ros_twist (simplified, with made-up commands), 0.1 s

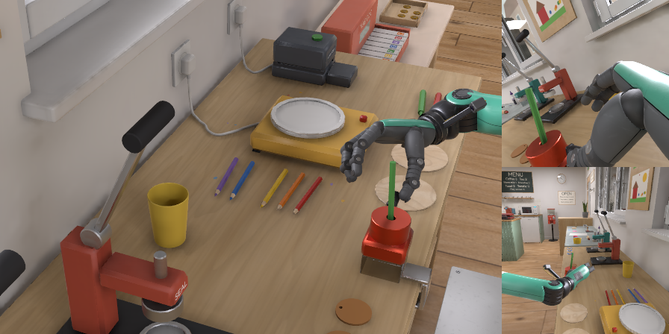R 267 -370 123, 90 1 -44, 18 -92 34, 78, tips 22 8 153, 34 107 155, 9 107 155. Camera 1404 -194 887, -78 -29 -55, -36 93 2

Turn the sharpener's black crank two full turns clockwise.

twist: {linear: {x: 0.008, y: -0.103, z: -0.028}, angular: {x: 0.00, y: 0.00, z: 0.00}}
gripper: {position: 0.077}
thumb: {thumb_x: 0.005, thumb_y: 0.010, thumb_z: 0.000}
index: {index_x: 0.000, index_y: 0.000, index_z: 0.000}
middle: {middle_x: 0.000, middle_y: 0.000, middle_z: 0.000}
